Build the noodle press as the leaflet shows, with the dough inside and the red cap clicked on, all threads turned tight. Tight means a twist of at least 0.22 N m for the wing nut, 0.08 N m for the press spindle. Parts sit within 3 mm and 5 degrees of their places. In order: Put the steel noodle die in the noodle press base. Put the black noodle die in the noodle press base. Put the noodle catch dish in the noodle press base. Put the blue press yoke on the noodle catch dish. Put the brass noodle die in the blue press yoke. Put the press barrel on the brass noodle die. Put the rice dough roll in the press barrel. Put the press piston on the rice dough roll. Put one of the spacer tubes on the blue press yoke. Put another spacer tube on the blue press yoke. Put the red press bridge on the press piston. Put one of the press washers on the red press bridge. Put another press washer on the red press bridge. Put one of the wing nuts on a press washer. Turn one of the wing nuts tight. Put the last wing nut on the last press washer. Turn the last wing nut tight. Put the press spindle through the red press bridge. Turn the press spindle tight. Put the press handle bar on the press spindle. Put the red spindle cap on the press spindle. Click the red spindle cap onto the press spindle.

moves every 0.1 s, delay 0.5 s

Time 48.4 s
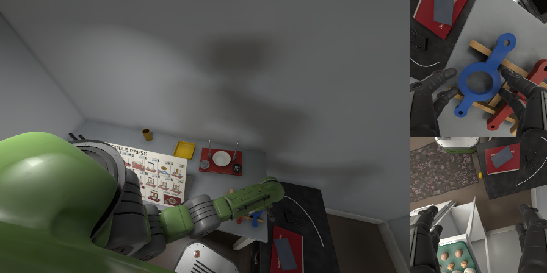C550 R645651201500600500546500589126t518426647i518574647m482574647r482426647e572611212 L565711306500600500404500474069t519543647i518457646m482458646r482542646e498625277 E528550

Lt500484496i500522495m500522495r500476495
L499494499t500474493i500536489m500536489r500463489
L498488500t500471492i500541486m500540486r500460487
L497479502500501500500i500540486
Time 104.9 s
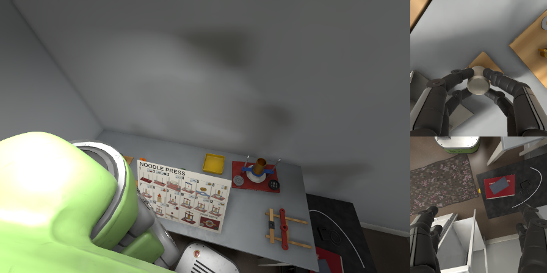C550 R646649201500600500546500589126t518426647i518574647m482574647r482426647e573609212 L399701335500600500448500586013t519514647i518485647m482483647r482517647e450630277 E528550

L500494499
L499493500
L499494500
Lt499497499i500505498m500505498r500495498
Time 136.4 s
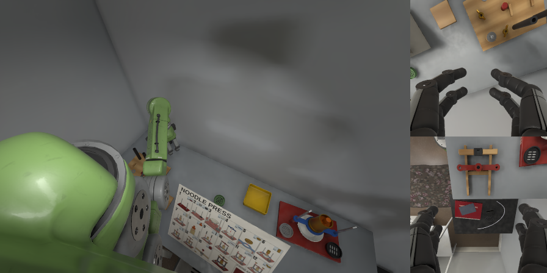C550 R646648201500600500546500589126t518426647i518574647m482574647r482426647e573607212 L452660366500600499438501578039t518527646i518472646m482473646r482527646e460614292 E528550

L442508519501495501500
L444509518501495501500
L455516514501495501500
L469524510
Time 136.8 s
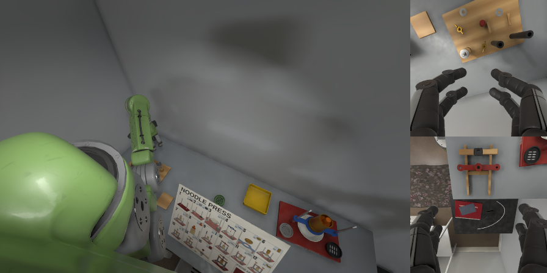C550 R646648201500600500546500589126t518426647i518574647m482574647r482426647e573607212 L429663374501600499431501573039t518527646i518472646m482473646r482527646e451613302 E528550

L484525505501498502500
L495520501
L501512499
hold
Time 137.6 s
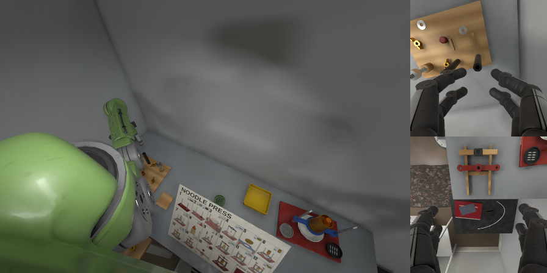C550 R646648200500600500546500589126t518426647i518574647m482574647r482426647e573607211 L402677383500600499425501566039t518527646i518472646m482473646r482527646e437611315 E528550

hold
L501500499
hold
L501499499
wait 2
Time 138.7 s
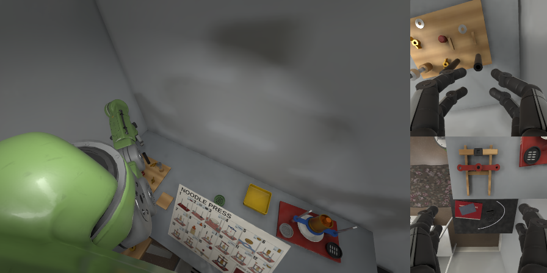C550 R646648200500600500546500589126t518426647i518574647m482574647r482426647e573607212 L403677383500600500425500566039t518527646i518472646m482473646r482527646e437611315 E528550

L500512499t500499500i500501500m500501500r500499500
L500506499i500501500m500501500r500499500
Lt500495499i500506498m500506498r500494498
Lt500492497i500512496m500512496r500489496
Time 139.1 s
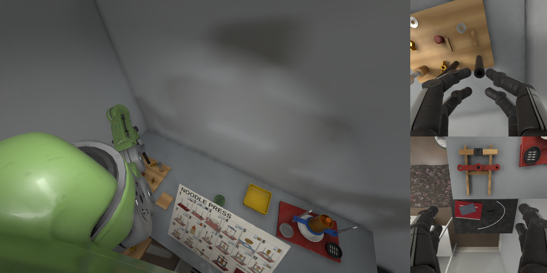C550 R646648200500600500546500589126t518426647i518574647m482574647r482426647e573607212 L403686383501600500426500567017t518516646i518483646m482484647r482517646e437614314 E528550

Lt500491496i500513495m500512495r500488495
Lr500492497
Lt500491497i500513496
Lt500492497
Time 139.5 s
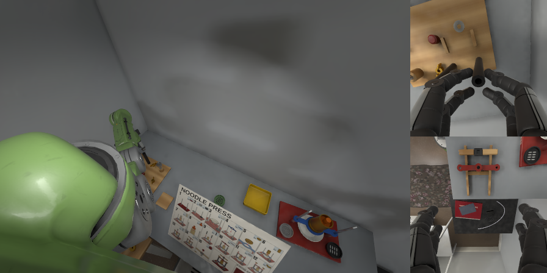C550 R646648200500600500546500589126t518426647i518574647m482574647r482426647e573607212 L403690383501600500426500567015t518515646i518484646m482487646r482514646e437614315 E528550

L500498499i500513495
L500494499
L500488499
L500477499
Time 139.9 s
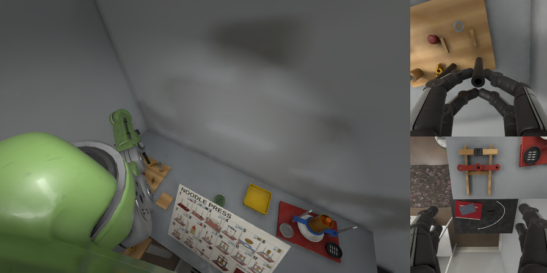C550 R646648200500600500546500589126t518426647i518574647m482574647r482426647e573607212 L403690383501600500426500567012t518513646i518486646m482494643r482507643e437614315 E528550

L501467498
L506455497
L514449496
L528451494
L542459491
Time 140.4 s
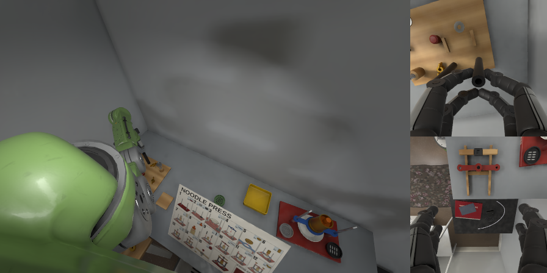C550 R646648200500600500546500589126t518426647i518574647m482574647r482426647e573607212 L403685383500600501426500567012t518514646i518486646m482494643r482507643e437614314 E528550

L553471488499501500500e525500486
L559482487
L561489487499501499500
L561491488
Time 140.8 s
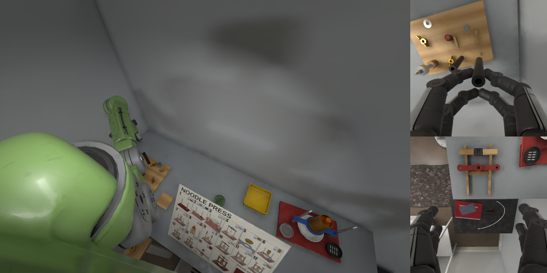C550 R646648200500600500546500589126t518426647i518574647m482574647r482426647e573607212 L409666382500600501426499567012t518514646i518486646m482494643r482507643e441610311 E528550

L562491487499501499500
L561492486499501499500
L561492485499501499500
L561493483499501499500
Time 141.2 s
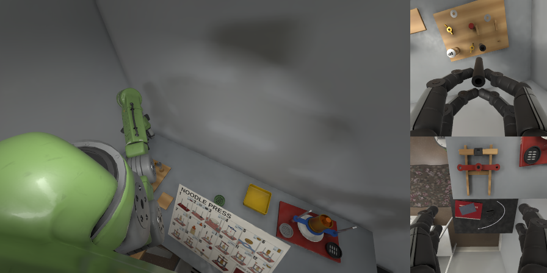C550 R646648201500600500546500589126t518426647i518574647m482574647r482426647e573607212 L431657377499600501427498568012t518514646i518486646m482494643r482507643e452611304 E528550

L560493482499501499500
L560494481499501499500
L560494480499501499500e516497489
L559495479499501498500e516501491
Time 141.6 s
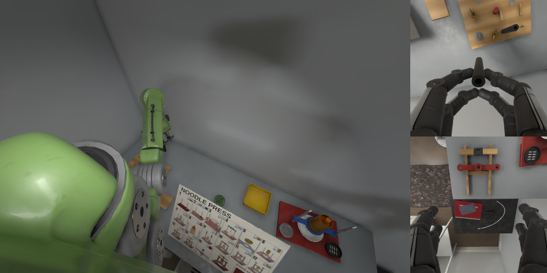C550 R646648200500600500546500589126t518426647i518574647m482574647r482426647e573607212 L457654372499600501427499569012t518514646i518486646m482494643r482507643e462609297 E528550

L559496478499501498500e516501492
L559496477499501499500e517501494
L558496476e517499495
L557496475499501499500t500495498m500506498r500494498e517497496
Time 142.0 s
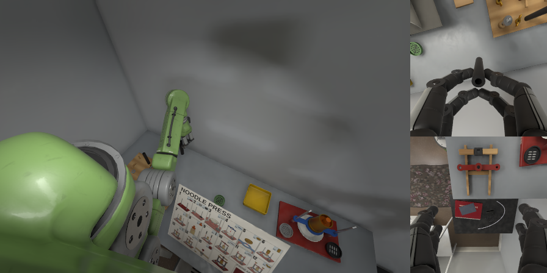C550 R646648201500600500546500589126t518426647i518574647m482574647r482426647e573607212 L481651365499600501428499570012t518514646i518486646m482494643r482507643e469607291 E528550

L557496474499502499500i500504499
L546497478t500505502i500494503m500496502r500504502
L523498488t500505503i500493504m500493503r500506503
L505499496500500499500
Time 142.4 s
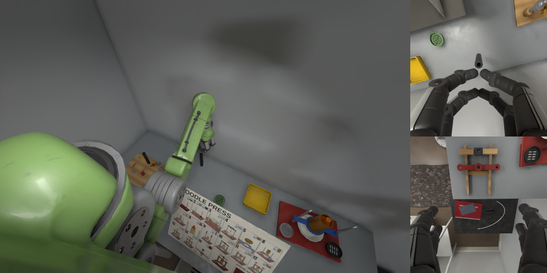C550 R646647201500600500546500589126t518426647i518574647m482574647r482426647e573607212 L506648356499600500429499571000t518508644i518494643m482494643r482507643e475607288 E528550

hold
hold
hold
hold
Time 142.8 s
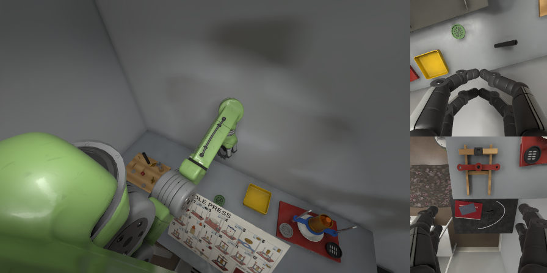C550 R646648201500600500546500589126t518426647i518574647m482574647r482426647e572607212 L524647347499600500431499572004t518511645i518491645m482491645r482509645e481605287 E528550

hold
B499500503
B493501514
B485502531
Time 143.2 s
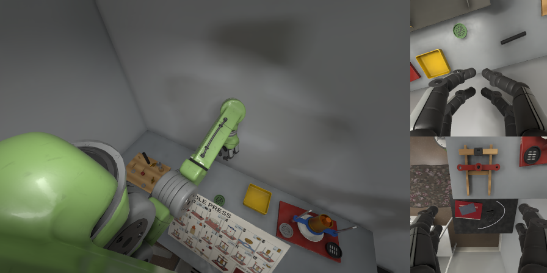C550 R646648201500600500546500589126t518426647i518574647m482574647r482426647e573607212 L524647347500600500431500572009t518512647i518488647m482488647r482512646e481605287 E528550

B480502542
B480502541
B487502527
hold
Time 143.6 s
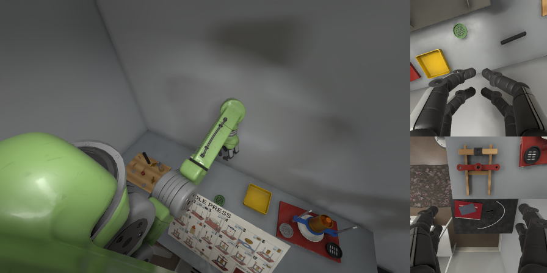C550 R645648200500600500546500589126t518426647i518574647m482574647r482426647e572607211 L524648347500600500431500572009t518512647i518488647m482488647r482512646e480605286 E528550

hold
hold
hold
hold
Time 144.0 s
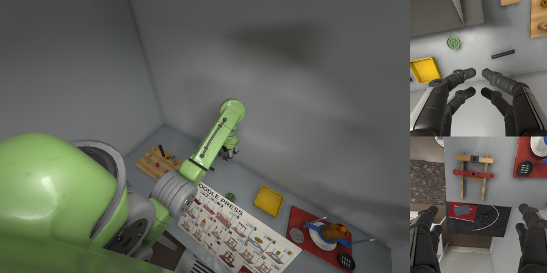C550 R646647201501600500546500589126t518426647i518574647m482574647r482426647e574607213 L525647347501600500431500572009t518512647i518488647m482488647r482512646e482606287 E528550

hold
hold
hold
hold
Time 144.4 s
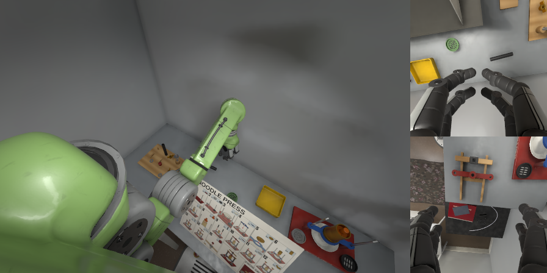C550 R645648200500600500546501589126t518426647i518574647m482574647r482426647e571607211 L524648347500600500431500572009t518512647i518488647m482488647r482512646e480605286 E528550

hold
L498504503502504498500t500503500i500497500m500497500r500503500
L495508504504510495500t500508500i500491500m500492500r500509500
L491513506507516491500t500512500i500488500m500488500r500512500
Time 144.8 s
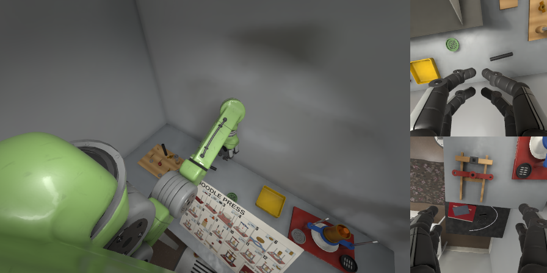C550 R646648201500600500546500589126t518426647i518574647m482574647r482426647e573607212 L524647347500600500431500572009t518512647i518488647m482488647r482512646e482606287 E528550

L488517509509520488500
L486521512509523486500
L486523515508526484500
L485523516507527483500
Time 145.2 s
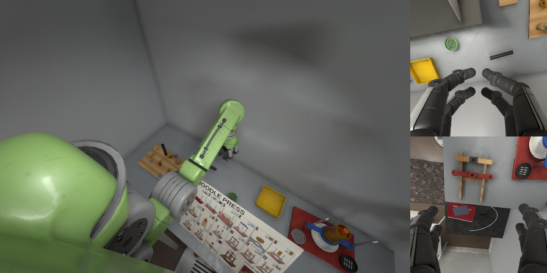C550 R645648200500600500546500589126t518426647i518574647m482574647r482426647e572607212 L523649348503600502435500576015t518515647i518485647m482485647r482515646e479608285 E528550

L484523516505527482500
L483522515503527482500
L483523514502527481500
L484524514500527481500
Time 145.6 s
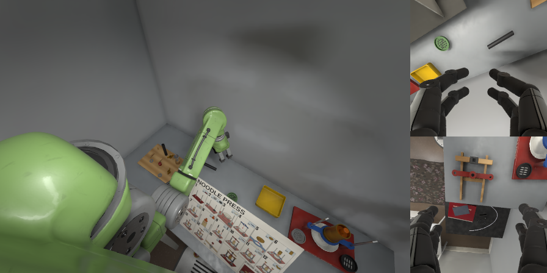C550 R646648201500600500546500589126t518426647i518574647m482574647r482426647e573607212 L520657354525596509463501593033t518525647i518476647m482475647r482524646e473621282 E528550

L485524515499527482500
L487522515497525483500
L488521513496522485500
L491516509497518489500
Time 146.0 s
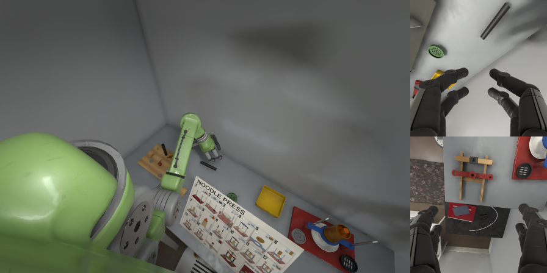C550 R646648201500600500546500589126t518426647i518574647m482574647r482426647e573607212 L514667360551586498502501600033t518525647i518475647m482475647r482525647e468626286 E528550

L494510506498513493500
L496504503499506497500
L498500500500502499500
hold
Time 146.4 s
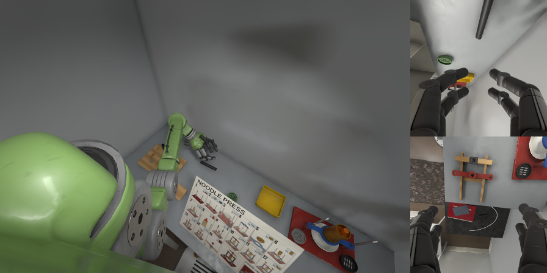C550 R646648201500600500546500589126t518426647i518574647m482574647r482426647e573607212 L510676365566570472538501593034t518525647i518475647m482475647r482525647e465623306 E528550

hold
L500500499
R499504500e500505500 L500505500e500506500
R499512500e500513500 L500512500e500514500
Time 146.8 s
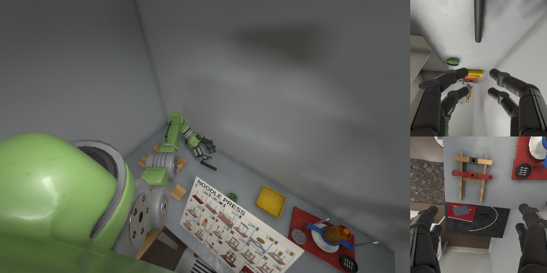C550 R646648200500600500546500589126t518426647i518574647m482574647r482426647e573607211 L508679366567564463549500587034t518525647i518475647m482475647r482525647e464619315 E528550

R499521499e500521500 L500520499e500521500
R500526499e500525500 L499525499e500524501
R500528499e500527500 L499528499e500525502
R499526499e500526500 L500526500e500524501
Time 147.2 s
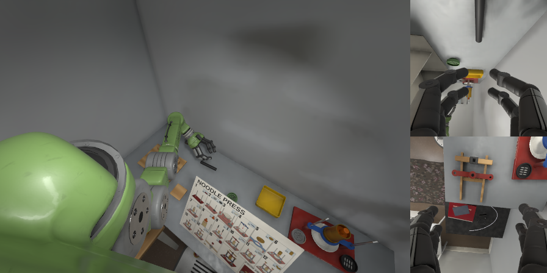C550 R646648200500600500546500589126t518426647i518574647m482574647r482426647e573607212 L508679367567564463549500587034t518525647i518475647m482475647r482525647e464619315 E528550

R499523499e500524500 L500523499e500523500
R499518499e501520500 L499517499e500521499
R500509499e501511500 L499509499e500514499
hold
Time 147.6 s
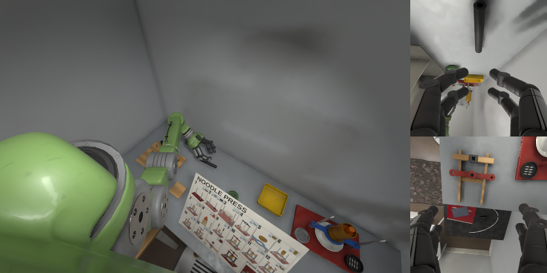C550 R646649200500600500546500589126t518426647i518574647m482574647r482426647e573608212 L508680367567564463549500587034t518525647i518475647m482475647r482525647e464620315 E528550

hold
R499500499
hold
hold
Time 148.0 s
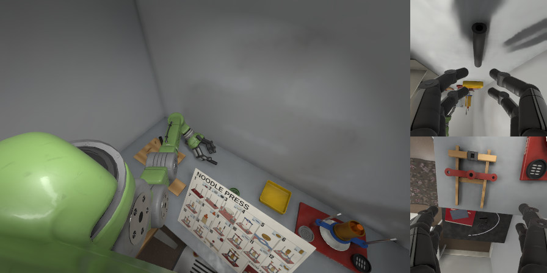C550 R646648200500600500546500589126t518426647i518574647m482574647r482426647e573608211 L508680366567564463549500587034t518525647i518475647m482475647r482525647e464620315 E528550

L499504499
L499511498
L499515497
L499516498
L499514499
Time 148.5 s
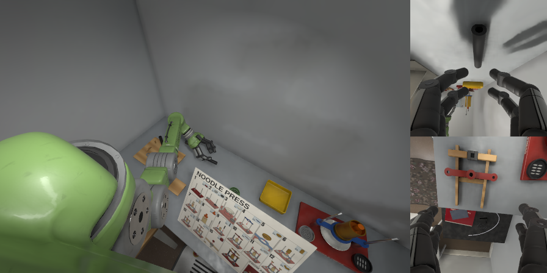C550 R646648200500600500546500589126t518426647i518574647m482574647r482426647e573608212 L508680367567564463549500587034t518525647i518475647m482475647r482525647e464620315 E528550

L499511500
L500506499
L500502499
hold
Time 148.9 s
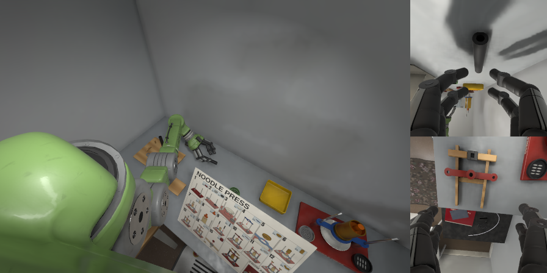C550 R646648200500600500546500589126t518426647i518574647m482574647r482426647e573608212 L508684366567564463549500587034t518525647i518475647m482475647r482525647e464621316 E528550

hold
Lt500496500i500504500m500504500r500496500
Lt500491500i500509500m500510500r500491500
Lt500488500i500512500m500512500r500488500
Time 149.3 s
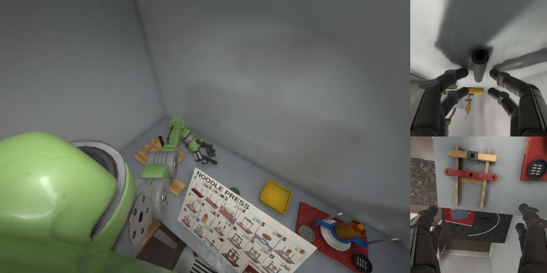C550 R646648200500600500546500589126t518426647i518574647m482574647r482426647e573608212 L508688366567564463549500587033t518525647i518475647m482475647r482525647e464621317 E528550

Lt500497499i500506498m500506498r500495498
L500500499500500500500t500492497i500514496m500512496r500488496
Lt500487495i500520492m500518492r500482492
Lt500488496i500516495m500514495r500486495
Lt500494498i500508497m500502500r500498500
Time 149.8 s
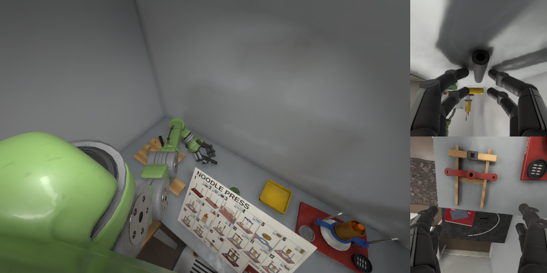C550 R646648200500600500546500589126t518426647i518574647m482574647r482426647e573608212 L508688366567564463549500587024t518519647i518479647m482481647r482519647e464621317 E528550

Li500508498m500500501r500500501
hold
hold
Li500508497
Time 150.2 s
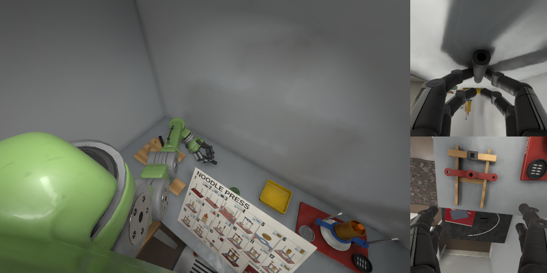C550 R646648200500600500546500589126t518426647i518574647m482574647r482426647e573608212 L508689366567564463549500587012t518514646i518486645m482494643r482506643e464621317 E528550

hold
hold
hold
hold
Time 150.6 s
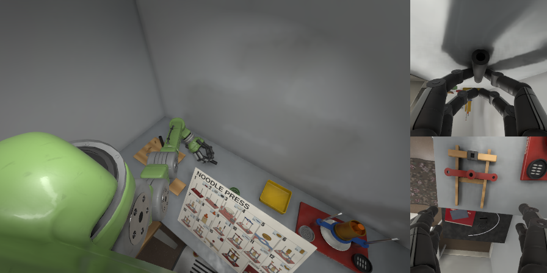C550 R646648200500600500546500589126t518426647i518574647m482574647r482426647e573608212 L508689366567564463549500587012t518514646i518486646m482493644r482507644e465621317 E528550

L499500499
hold
Li500509497
Lt500493497i500511496m500504498r500497498
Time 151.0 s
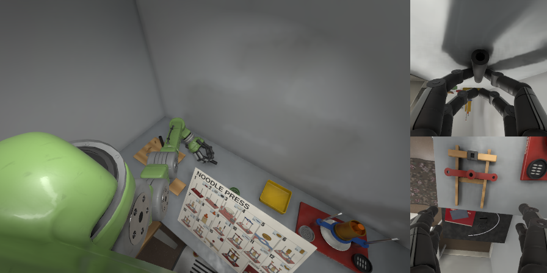C550 R646648200500600500546500589126t518426647i518574647m482574647r482426647e573608212 L508689366567564463549500587012t518514646i518486646m482493644r482507644e464621317 E528550

Lt500491497i500513495m500506497r500495497
Lt500489496i500515493m500508496r500492496
R499496500 L499497499t500488495i500518492m500510495r500490496
R499489500e500490500 L499490499t500487495i500519492m500510495r500490496e500491500
R499481499e500482500 L499481500t500490496i500515494m500506497r500494497e500481500
R500475498e501476500 L500473500t500494498i500509497m500501500r500499500e500476500
R499472498e501474500 L500470499t500495498i500508497m500499500r500501500e500476499
R499473499e501474500 L500472499e500475500
R499475499e500475500 L499474499m500501500e500475500
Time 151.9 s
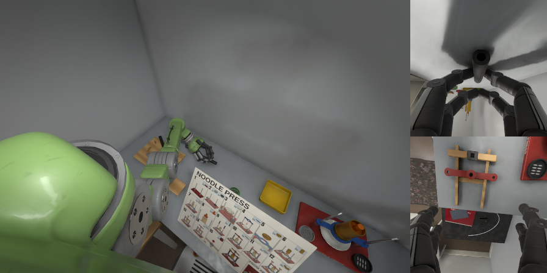C550 R646647200500600500546500589126t518426647i518574647m482574647r482426647e573606212 L508688366567564463549500587011t518514646i518487646m482494643r482506643e464621317 E528550

R500478500e500477500 L499478499i500508497r500499500e500476501
R500484500e500482500 L499484499e500477503
R499492499
R499498499 L500498499
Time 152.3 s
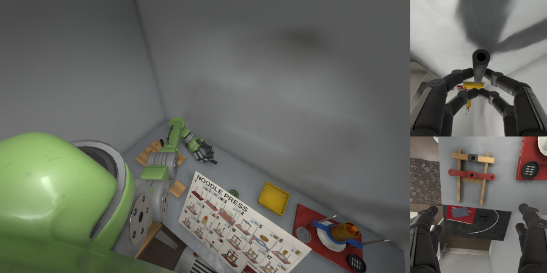C550 R646646200500600500546500589126t518426647i518574647m482574647r482426647e573605212 L508687366567564463549500587012t518514646i518486646m482493644r482507644e464620316 E528550

L500499499
hold
hold
L503489500501495503500
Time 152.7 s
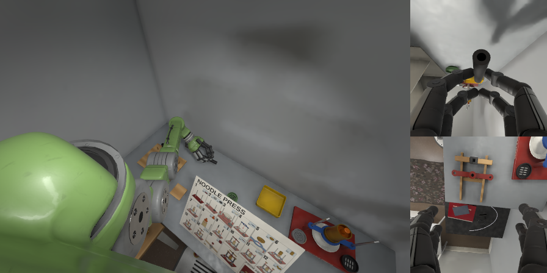C550 R646647200500600500546500589126t518426647i518574647m482574647r482426647e573607212 L508688366567564463549500587013t518515646i518486646m482493644r482507644e464621317 E528550

L508478501503490505500
L514464499504483509500
L520455497504478512500t500493497i500510496m500503498r500497498
L525450493503474514500t500491496i500512495m500505497r500495497
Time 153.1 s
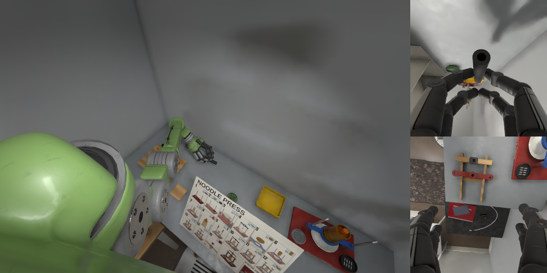C550 R646647200500600500546500589126t518426647i518574647m482574647r482426647e573607212 L508688366567564463549500587013t518515646i518486646m482493644r482507644e464621317 E528550

L529451490502471515500t500490496i500514494m500507497r500493497
L531455486501470516500t500489495i500516493m500508496r500492496
L533460483499470516500t500488495i500518492m500510495r500490496
L534466478496471516500t500487495i500519492m500510495
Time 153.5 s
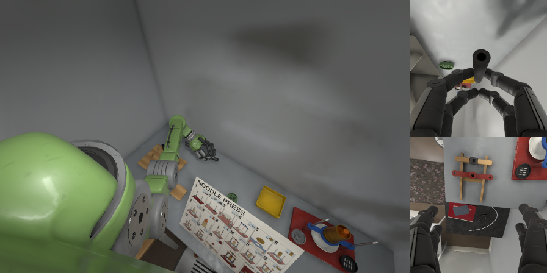C550 R646647200500600500546500589126t518426647i518574647m482574647r482426647e573607211 L512678366565573478532500595012t518514646i518486646m482493644r482507644e467624301 E528550

L535471474494471516500
L536476469493470515500r500490495
R499499499 L537482465492470515500
L538487460490470514500
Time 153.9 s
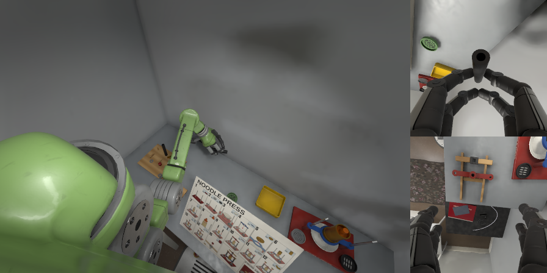C550 R646647201500600500546500589126t518426647i518574647m482574647r482426647e573607212 L524659363550587505491500600012t518514646i518486646m482494643r482506643e472623288 E528550

L539490457488470512500
L539495455487471511500
L539498453486471509500
L538500452485471508500
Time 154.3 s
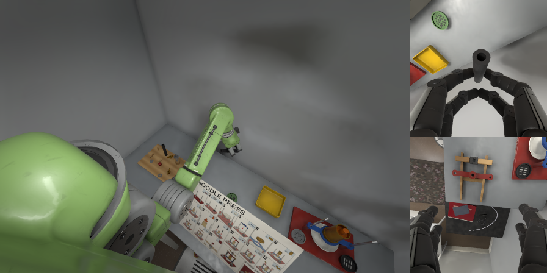C550 R646648201500600500546500589126t518426647i518574647m482574647r482426647e572607212 L538648352524596514450500587011t518514646i518487646m482494643r482506643e482614285 E528550

L538500452484471506500t500488495i500518492r500491496e532475504
L539500453483471505500e531486505
L540500455483471503500e529494505
L541498456483471501500
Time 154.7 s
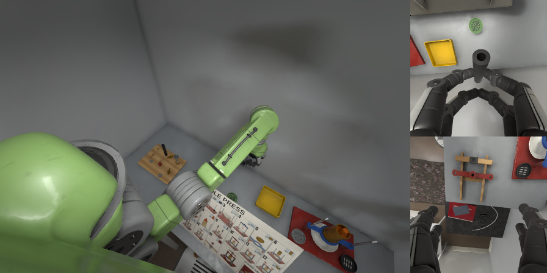C550 R646648201500600500546500589126t518426647i518574647m482574647r482426647e572607212 L554645334502600503419499559011t518514646i518487646m482494643r482506643e496599286 E528550

L542496457482471499500
L544494461482470497500
L546491466482470496500
L550486472483470494500
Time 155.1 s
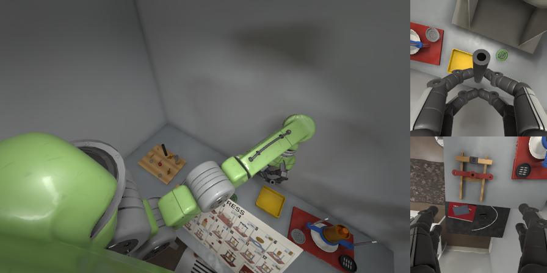C550 R645648201500600500546500589126t518426647i518574647m482574647r482426647e572607212 L571645313495598481402499521011t518514646i518487646m482494643r482506643e508592287 E528550

L551484480484471492500
L545491487487475492500
L535502491490480493500
L520512496495488495500
